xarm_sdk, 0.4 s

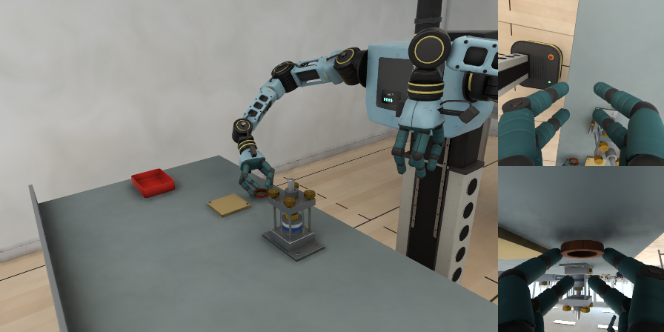R 441 -255 37, 21 76 -62, -96 27 0, 44, tips 19 -29 131, 19 32 131, -19 16 129, -19 -16 129. L 392 226 241, 0 0 -100, 99 16 0, 27, tips 19 22 131, 19 -21 131, -19 -22 131, -19 23 131. Base. Camera 1025 622 530, -49 -79 -37, -83 55 -6
right.set_servo_cartesian([441.1, -255.0, 37.2, 179.9, 52.0, -105.9])
right.set_gripper_position(336)
right.move_thumb(18.8, -28.5, 131.0)
right.move_index(18.6, 31.9, 131.3)
right.move_middle(-18.6, 16.0, 129.2)
right.move_ring(-18.6, -16.1, 128.9)
left.set_servo_cartesian([391.6, 226.0, 241.2, -180.0, -0.2, 99.3])
left.set_gripper_position(207)
left.move_thumb(18.8, 21.9, 130.9)
left.move_index(18.6, -21.4, 130.9)
left.move_middle(-18.6, -21.9, 131.4)
left.move_ring(-18.6, 22.6, 131.5)
base.move(0.0, 0.0, 0.0)

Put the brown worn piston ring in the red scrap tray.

right.set_servo_cartesian([456.4, -283.8, 92.4, 178.3, 49.6, -122.1])
right.set_gripper_position(224)
right.move_thumb(18.8, -24.4, 130.9)
right.move_index(18.6, 23.5, 130.0)
right.move_middle(-18.6, 20.1, 130.5)
right.move_ring(-18.6, -20.2, 130.2)
left.set_servo_cartesian([391.2, 226.3, 241.1, -180.0, -0.2, 99.3])
left.set_gripper_position(209)
left.move_thumb(18.8, 21.6, 130.8)
left.move_index(18.6, -21.6, 130.9)
left.move_middle(-18.6, -21.6, 131.3)
left.move_ring(-18.6, 23.0, 131.1)
base.move(-0.1, 0.0, 0.0)
